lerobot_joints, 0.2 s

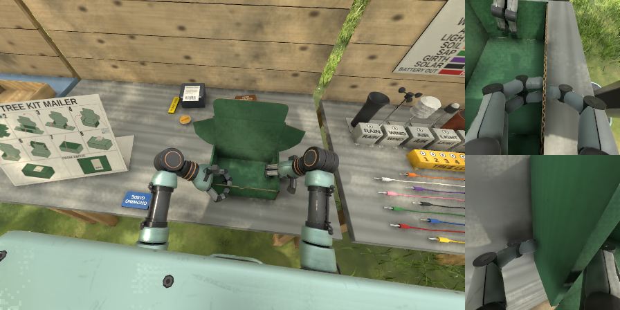R joints 2 -8 108 15 -97 -90, 472 -110 19, 23 39 -89, -9 92 38, 14, tips 0 -16 128, 12 16 128, -12 15 128. L joints -5 -3 113 47 -102 13, 381 51 52, 1 -75 -67, -100 -1 -1, 0, tips 0 10 128, 12 -5 130, -12 -6 129. Torso joints 711. Base. Head 7 56. Camera 120 8 661, 55 7 -83, 12 -99 0
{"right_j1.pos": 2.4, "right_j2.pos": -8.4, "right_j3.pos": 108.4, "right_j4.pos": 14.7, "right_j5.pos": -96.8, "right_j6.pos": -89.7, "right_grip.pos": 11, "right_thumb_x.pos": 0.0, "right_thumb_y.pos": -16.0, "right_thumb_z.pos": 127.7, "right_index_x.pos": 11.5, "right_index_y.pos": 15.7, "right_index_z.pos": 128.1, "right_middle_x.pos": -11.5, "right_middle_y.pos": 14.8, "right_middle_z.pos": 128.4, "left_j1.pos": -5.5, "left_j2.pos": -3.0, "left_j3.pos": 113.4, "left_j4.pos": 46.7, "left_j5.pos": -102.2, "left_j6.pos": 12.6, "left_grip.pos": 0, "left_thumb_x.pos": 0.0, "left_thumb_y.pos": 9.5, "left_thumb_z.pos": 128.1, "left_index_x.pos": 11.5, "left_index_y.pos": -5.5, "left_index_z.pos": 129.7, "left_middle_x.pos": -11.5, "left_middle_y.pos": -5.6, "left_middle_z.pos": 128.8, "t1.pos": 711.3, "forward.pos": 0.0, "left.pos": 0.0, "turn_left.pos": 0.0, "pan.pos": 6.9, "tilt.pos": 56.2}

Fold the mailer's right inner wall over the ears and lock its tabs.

{"right_j1.pos": 2.0, "right_j2.pos": -8.2, "right_j3.pos": 106.9, "right_j4.pos": 15.1, "right_j5.pos": -95.3, "right_j6.pos": -90.2, "right_grip.pos": 0, "right_thumb_x.pos": 0.0, "right_thumb_y.pos": -2.6, "right_thumb_z.pos": 121.2, "right_index_x.pos": 11.5, "right_index_y.pos": 6.7, "right_index_z.pos": 126.1, "right_middle_x.pos": -11.5, "right_middle_y.pos": 3.9, "right_middle_z.pos": 123.9, "left_j1.pos": -5.6, "left_j2.pos": -2.9, "left_j3.pos": 112.3, "left_j4.pos": 46.4, "left_j5.pos": -101.8, "left_j6.pos": 12.1, "left_grip.pos": 0, "left_thumb_x.pos": 0.0, "left_thumb_y.pos": -3.5, "left_thumb_z.pos": 120.0, "left_index_x.pos": 11.5, "left_index_y.pos": 6.3, "left_index_z.pos": 123.6, "left_middle_x.pos": -11.5, "left_middle_y.pos": 3.3, "left_middle_z.pos": 123.9, "t1.pos": 710.5, "forward.pos": 0.0, "left.pos": 0.0, "turn_left.pos": 0.0, "pan.pos": 6.8, "tilt.pos": 56.2}
